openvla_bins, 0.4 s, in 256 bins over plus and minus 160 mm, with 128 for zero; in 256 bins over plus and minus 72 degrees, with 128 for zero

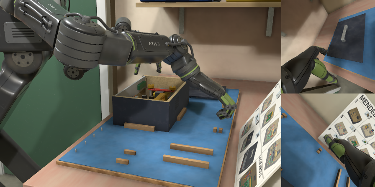R 194 67 883, 1 96 29, 99 3 -14, 0, tips 64 95 80, 23 80 105, 4 84 111, -13 78 106, -32 69 91. L 32 -100 1367, 1 96 29, -91 13 -40, 96, tips 15 9 124, 24 -101 126, 6 -103 126, -10 -40 66, -21 -39 60. Base. Camera 390, -1 -96 -29

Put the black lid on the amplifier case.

128 128 128 128 128 128 0 128 128 128 128 128 128 128 128 128 128 128 128 128 128 128 141 144 109 124 120 118 151 128 118 128 128 136 128 128 137 128 128 128 128 128 128 128 128 128 128
